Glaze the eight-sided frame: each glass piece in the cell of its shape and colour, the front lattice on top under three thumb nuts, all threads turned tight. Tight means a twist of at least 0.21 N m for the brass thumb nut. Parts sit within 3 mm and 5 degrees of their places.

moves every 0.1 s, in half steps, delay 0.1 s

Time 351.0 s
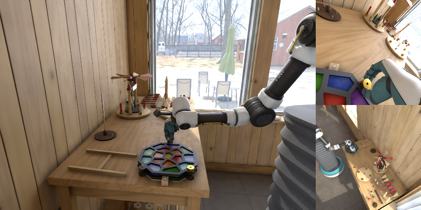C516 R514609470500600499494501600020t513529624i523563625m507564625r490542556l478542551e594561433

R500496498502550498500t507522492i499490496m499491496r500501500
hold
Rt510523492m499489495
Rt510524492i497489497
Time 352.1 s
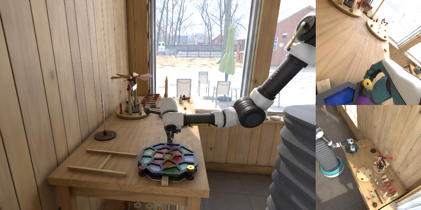C516 R514609470500600500523500597019t511529623i523563625m506564624r490543556l478542551e587560430

R502494498500584500500
R500492498500576500500t512524491i498488496m500491496
hold
R502494498500510500500
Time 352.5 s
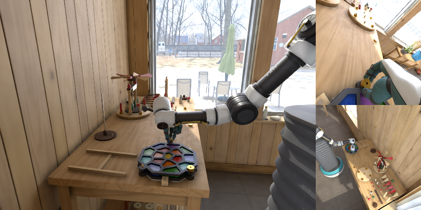C516 R514608470500600500558500581019t515529624i524564625m506564624r490543556l478542551e577554428

R502494498
hold
R502494498500498500500t505513496i499493498m500494498
R502494498500492500500t500501500i499500500m500499500
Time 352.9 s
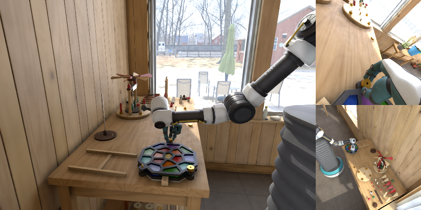C516 R514608470500600500560500580019t515529624i524564625m506564624r490543556l478542551e576554428

R502496498500486500500t500498500i500502500m500502500
R502496498500484500500t500496500i500504500m500504500
R502496498500466500500t501496500i500504500m500505500
R500496498500434500500m500503500
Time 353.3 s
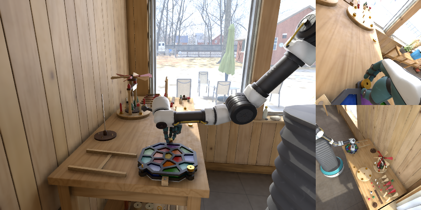C516 R514608470500600500553500585025t514527624i524566625m506566624r490543556l478542551e578556428

R502498498500408500500t500497500i500503500r500499502l500498502
R504498499500398502500i500502500m500501500r500498506l501498503
R504496499500416502500m500501501r500499505l501498505
R502496498502452500500t500500501r500499503l500500504
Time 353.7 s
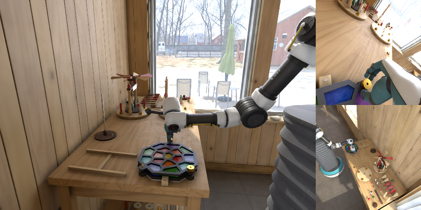C516 R514608470500600500498500600032t515523624i524570625m506570624r490541560l479540554e597562434

Rr500500502l500500502
R499496496500498500500r500500502l500500502
Rr500500502
R500496498r500500502l500500502
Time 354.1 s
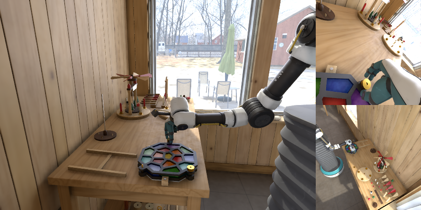C516 R514608470500600500484500599033t515523625i524570625m506571625r490541563l478540557e598562435

Rr500500502l500500502
hold
R500498500r500499501
Rr500499501
hold
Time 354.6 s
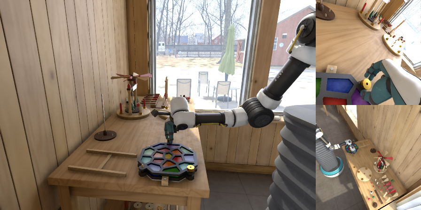C516 R514608470500600500484500599032t515523625i524570625m506571625r490541565l478539559e598562435

hold
Rt500506500i500496500m500495500
hold
Rt500506500i500495500m500495500
Rt500501500i500495500m500495500
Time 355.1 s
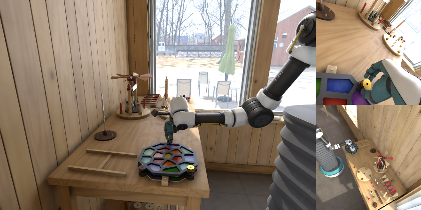C516 R514608470500600500484500599025t515527625i524566625m506566625r490540566l478539559e598562435

Rt500503499i499500500m500499500
Rt501516495i499495498m500494497r500500499l501500499
Rt503529489i498490496m500489494r500500497l501500497
Rt503532487i498487495m499486493
Rr500500497
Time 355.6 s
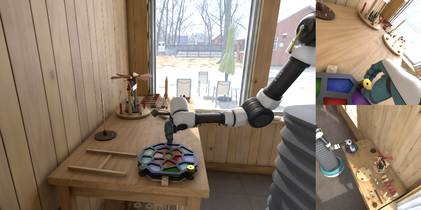C516 R514608470500600500484500599020t515529624i523564624m506565625r490540565l479539558e598562435

Rt503532487i498486496m499485494r500500497l500500498
R502496500500508500500t503531487l500500498
R502496500500544500500t503530488i499487496m500486495r500500497l500501498
R502498500500586500500t503529489i499488496m500488495r500500497l501501498
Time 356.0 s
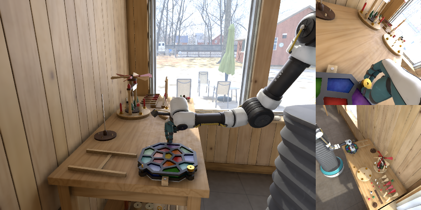C516 R514608470500600500485500599019t515530624i523563625m505564625r490540561l479540555e598562435

R500498500502616500500t503526491i498490497m501489496l500501498
R502496500502616498500t506523492i498493497m501490496r500501498l500501498
R504496499500580498500t511520494i498495498m500491496l500500498
Rt515517496i498496499m499491497r499501498l500501498
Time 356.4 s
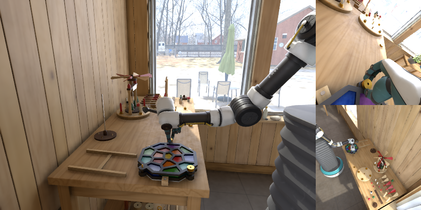C516 R513609470500600500546500589018t505530623i524562624m507565625r491540558l479541553e581557429

Rt516515496m499492497r499501499
Rt517516496i498493498
Rm500494498r500502499
Rt507508498i499496498m500498499r500501500
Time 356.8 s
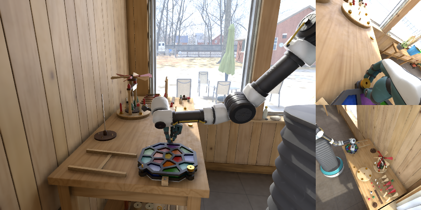C516 R515609470501600500560500580018t509531623i523565625m506562624r490541557l478542551e577554428

R493494503502500502500t497500500i500499500m500502501r500499500
Rt497498500i500502500m500504501
Rt499496500i500504501m500506501r500499500
Rt503489500i500511500m500512500r500500502l500499501
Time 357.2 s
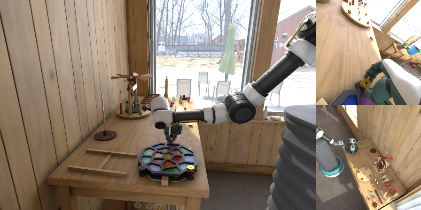C516 R514608470500600500561500580022t506529624i523566625m506564625r490541556l478542551e576554428

R500494498500500500500t507486500m500513500r500499506l501497503
R500488498t507490501m500508500l500499504
R502474498t505497500r500500503l500499503
R508466512500492500500t502501500r500500502
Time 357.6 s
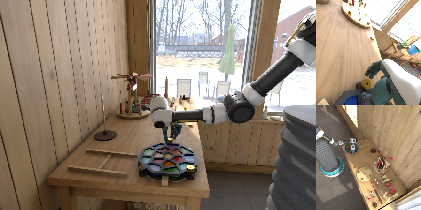C516 R514608470500600500561500580045t512516624i523576625m506576625r490540561l479540554e576554428

R521466533500480500500r500500502l500500503
R534476559500470500500t501501500
R544486576500462500500r500500502l500501503
R547492582500460500500r500500502l500500502
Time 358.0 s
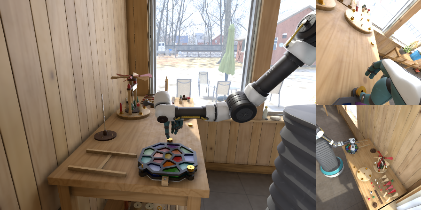C516 R517603478500600500549500587044t515517624i523577625m506576625r490540564l478540557e586556438

R547494582500458500500r500500502
R547494582500458500500l501499501
R547496582500458500500l501499501
R547496582500458500500
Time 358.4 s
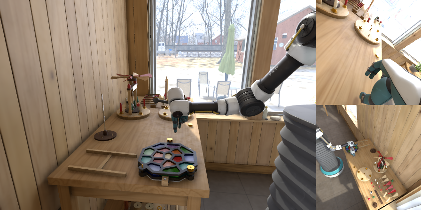C516 R525602492500600500527500596044t515517624i523577625m506576625r490540566l478540559e598554450

R545494582500458500500
R547494584502458500500
R547494584502458500500
R545496582500458502500
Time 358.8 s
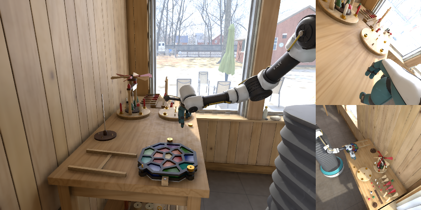C516 R535602510501600501496500600044t515517624i523577625m506576625r490540566l479539560e617536473

R543494580500458502500
R544496578500460500500
R542496577500460500500
R539502572500462500500
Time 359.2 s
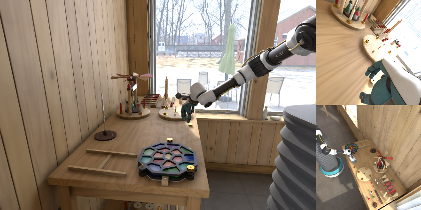C516 R543602526500600500470500595044t515517624i523577625m506576625r490540566l479539560e619510486

R536514566500464500500
R533526555500472500500
R525530534500482500500
R513528513500490500500
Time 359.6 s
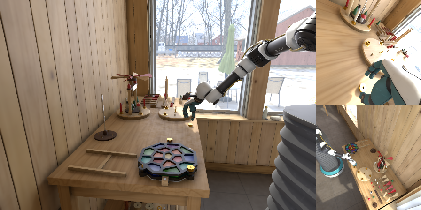C516 R549606538500600500450500587044t515517624i523577625m506576625r490540566l479539560e622513485

hold
R501504496
hold
hold
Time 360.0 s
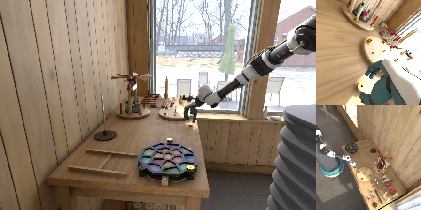C516 R550610539500600500448500585044t515517624i523577625m506576625r490540566l479539560e623518483

hold
hold
R501494494
R502492492
hold
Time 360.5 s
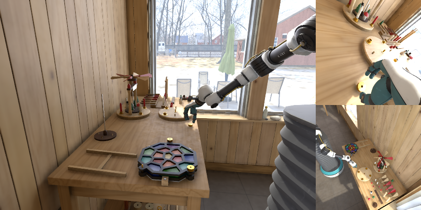C516 R550610539500600500448500585044t515517624i523577625m506576625r490540566l479539560e624518483

hold
hold
R502512498t500502500i500498500m500498500
R502528498t500504500i500495500m500495500
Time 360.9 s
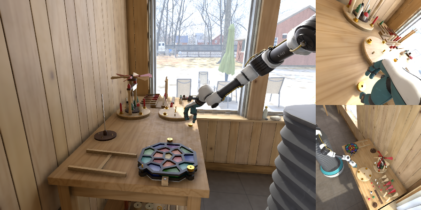C516 R550609539500600500448500585044t515517624i523577625m506576625r490540566l479539560e624517484

R503534497t500504500
R501526494t500504500i500496500m500495500
R501512496t500503500i500496500m500495500
R501504496t500503500i500496500
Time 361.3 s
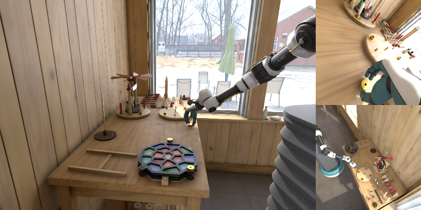C516 R551616539500600500448500586033t515522624i523571625m506570625r490540566l479539560e623528479

Rt500503500i500496500m500495500
Rt500503500i500496500m500495500
Rt500503500i500496500
Rt500499500i500496500m500495500
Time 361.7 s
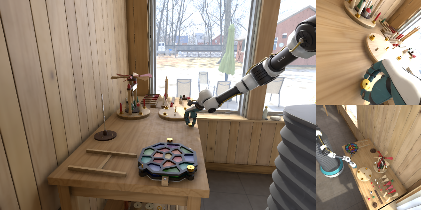C516 R550616539500600500448500585025t515525624i523566625m506564625r490540566l479539560e623528478

Ri500496500m501500500
Ri500495500m500501500
Ri500495500
R499488496t500502500i500499500m500499500
